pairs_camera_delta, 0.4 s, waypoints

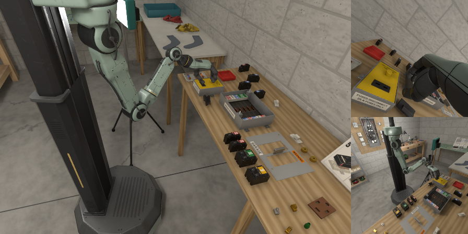R 183 -216 1224, 35 69 63, 93 -36 -12, 33, tips 19 30 148, 27 83 150, 5 83 150, -16 83 146. Base. Camera 735, 4 -76 -65

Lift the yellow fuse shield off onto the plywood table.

position x=+38 y=-38 z=+59 rotation rx=-3.2 ry=-19.1 rz=+11.7 grip=+1 thumb thumb_x=+0 thumb_y=+0 thumb_z=+0 index index_x=+0 index_y=+0 index_z=+1 middle middle_x=+0 middle_y=+1 middle_z=+0 | base forward=+0 left=+0 turn_left=+0.0
